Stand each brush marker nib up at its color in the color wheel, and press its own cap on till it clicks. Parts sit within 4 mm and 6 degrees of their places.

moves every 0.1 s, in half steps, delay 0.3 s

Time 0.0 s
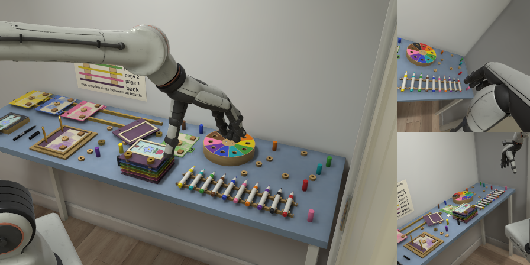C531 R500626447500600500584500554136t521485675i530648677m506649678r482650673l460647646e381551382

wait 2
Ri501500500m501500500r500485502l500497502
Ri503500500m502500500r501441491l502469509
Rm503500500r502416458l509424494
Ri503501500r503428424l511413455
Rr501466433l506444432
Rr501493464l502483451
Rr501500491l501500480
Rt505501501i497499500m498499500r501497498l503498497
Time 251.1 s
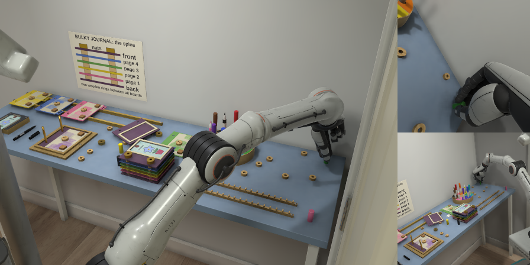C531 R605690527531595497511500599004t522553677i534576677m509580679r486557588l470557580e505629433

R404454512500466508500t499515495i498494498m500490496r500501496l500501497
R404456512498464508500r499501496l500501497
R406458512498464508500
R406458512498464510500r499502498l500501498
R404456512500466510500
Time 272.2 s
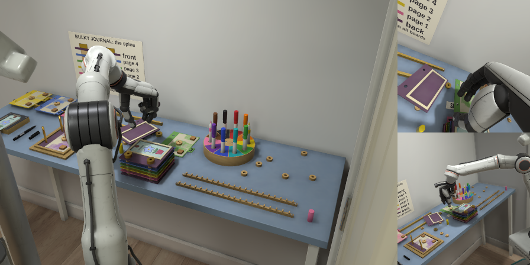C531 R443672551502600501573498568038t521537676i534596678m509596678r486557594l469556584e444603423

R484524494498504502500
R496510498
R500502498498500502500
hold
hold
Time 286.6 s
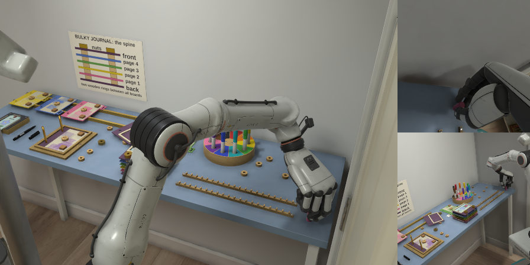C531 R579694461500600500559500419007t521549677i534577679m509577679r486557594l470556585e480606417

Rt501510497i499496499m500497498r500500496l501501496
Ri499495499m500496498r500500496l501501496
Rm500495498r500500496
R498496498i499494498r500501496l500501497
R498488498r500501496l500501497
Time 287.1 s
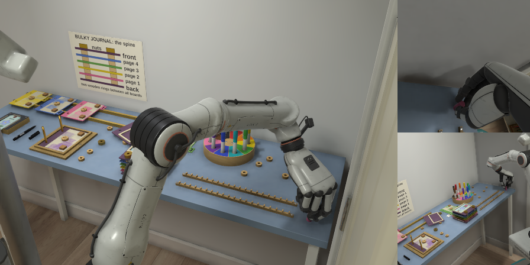C531 R579694461500600500559500419005t521551676i534578678m509577677r486557589l470556580e480606417

R498476500500498500500
R492456508500496498500r499501496l500501497
R482440520500492498500
R466434542500488500500l500501497
R452438560500484500500t501510498r500502498
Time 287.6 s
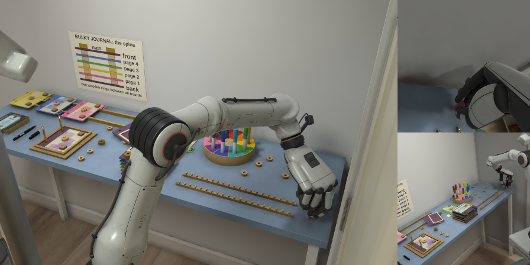C531 R579691461500600499560500420005t521551676i534577678m509577678r486558583l470558576e480606417

R442450572500484500500t501512497i498494498
R438460578500482500500t502513496m499494497r500502499
R436468582500480500500i498493497
R434472580500480500500
R434474582500478500500
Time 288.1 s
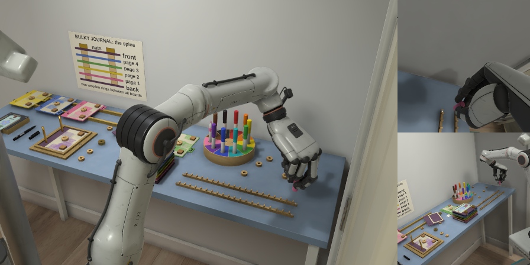C531 R567675476501600499570499428005t521551676i534577678m509577678r486560580l469559572e474604417

R436474582500478500500
R434474582500476500500
R434474580502476500500
R434474582502478502500
R436474580502478502500
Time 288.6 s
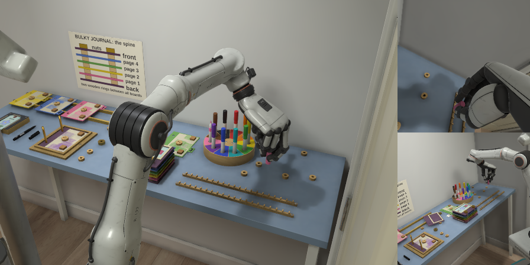C531 R550668498503600498582497443004t521552676i534577678m508577677r486560580l469559572e469604422

R436474582500478500500
R438472580502478500500
R436474582502478500500
R436472582502480500500
R434476582502480500500
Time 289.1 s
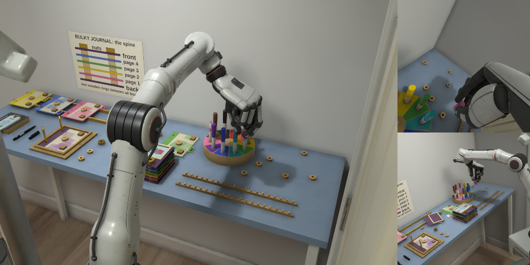C531 R532661521503600498592496462004t521552676i534577678m508577677r486560580l469559572e465608431

R436482582502482500500
R438496578502484500500
R446510570500486500500
R464522546500490500500
R484528520502494502500
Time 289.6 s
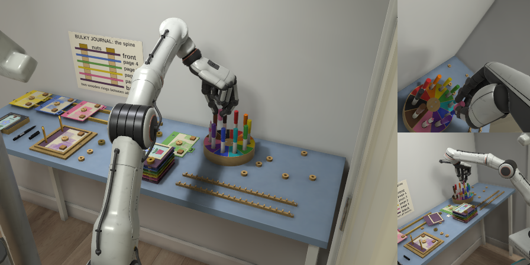C531 R515656543504600499598495479004t521552676i534577678m508577677r486560580l469559572e461616445

R498516502
R502504498
hold
hold
hold
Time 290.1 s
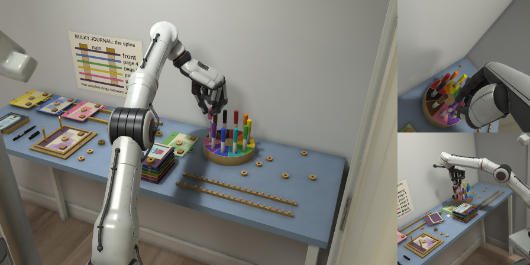C531 R508661552504600499599496485004t521552676i534577678m508577677r486560580l469559572e459622452

R502502496502500500500
R504506496
R506508498502500500500
R502510498
R500510496
R500508496
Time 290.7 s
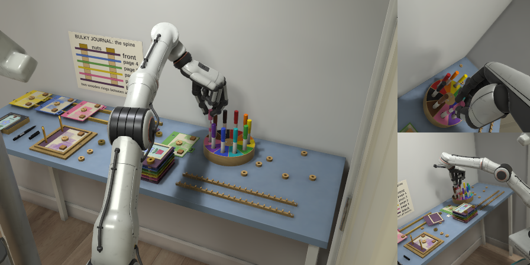C531 R508662552504600500599496485004t521552676i534577678m508577677r486560580l469559572e459621451

R500508498
R500508498
R500510496
R500510496
R500508498
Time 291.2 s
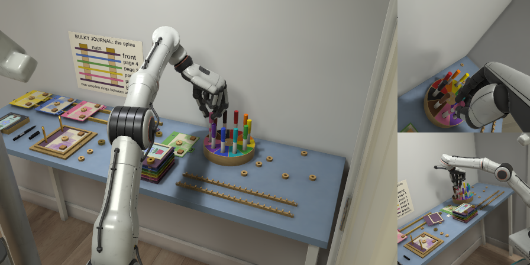C531 R509665552504600500599496485004t521552676i534577678m508577677r486560580l469559572e459620451

R500508498
R500510496
R500508496
R500508498
R498510498
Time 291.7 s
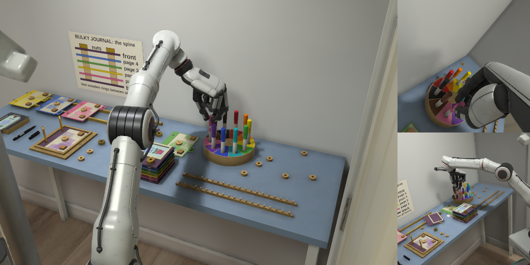C531 R509668552504600500599496485004t521552676i534577678m508577677r486560580l469559572e459620450

R498510496
R500512496
R500516498
R500518498
R498520498
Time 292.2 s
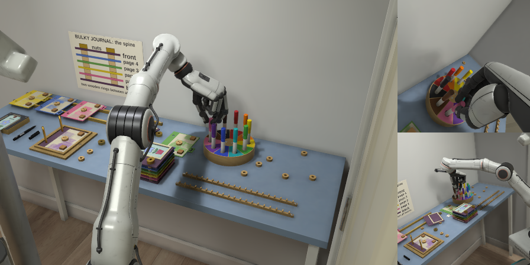C531 R509670552504600500599496485004t521552676i534577678m508577677r486560580l469559572e459619449

R500498498
hold
hold
hold
hold
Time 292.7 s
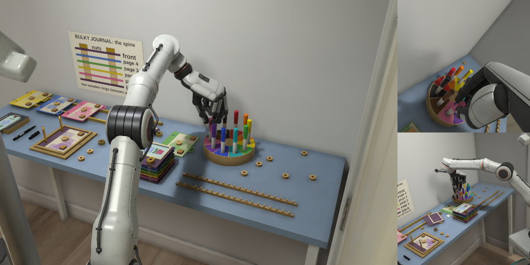C531 R509671552504600500599496485004t521551676i534577678m508576677r486560580l469559572e459619449

Rt501512496m500495498
Rt500507498i499496499m500497499
R500498498t500501500i500499500m500499500
Rt500499500i500501500m500501500
Rt500499500i500502500m500502500
R498498496t500498500i500502500m500502500
Rt500498500i500503500m500503500
Rt500491500i501513500m500512500r500498503l500499502
Rt500486500i502522500m500518499r500499505l501497508
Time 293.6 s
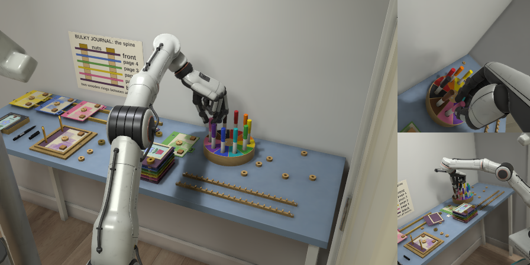C531 R509670552504600500599496485007t521550676i534578678m508578677r486560580l469559572e459620450

Rt500489501i500519499m500521500r500499505l500499506
Rt500495501i499507500m501510501r500498509l501499503
R500494498i498498500m501501501r500498507l501498504
R500488498r500499507l501498504
R500478496m500497500r500500503l501498504
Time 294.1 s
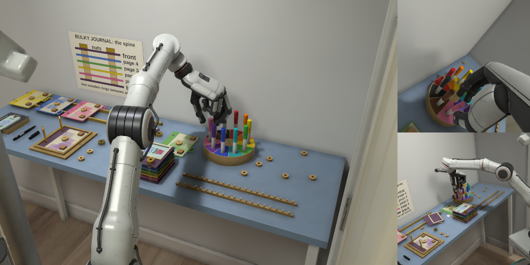C531 R509671552504600500599496485039t521537676i535598678m508596677r486559585l469557578e459619450

R500462496r500500502l501500503
R500446494
R494434482l500501502
R486430466
R476440444
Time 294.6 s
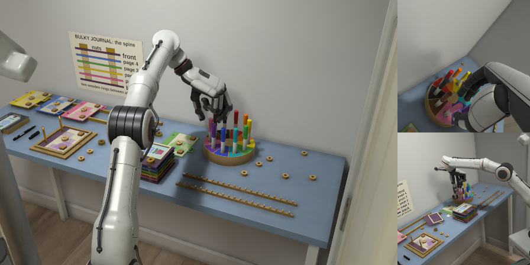C531 R509666552504600500599496485039t521537677i533597678m509596678r486557593l470555583e459620450

R470456428
R466472420
R470482426
R478488444
R486492466
